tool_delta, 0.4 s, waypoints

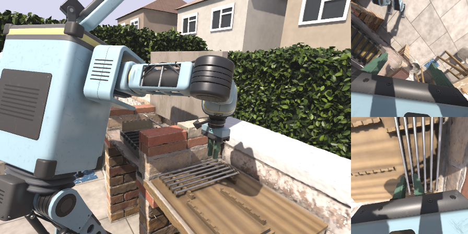R 168 363 792, -1 100 0, -59 0 81, 19. L -564 106 1220, 0 100 0, -91 0 41, 110. Base. Camera 506, 1 26 97, 100 -5 0

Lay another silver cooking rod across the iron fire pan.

R501481541500500509500 L500500500500500500500 B499501500
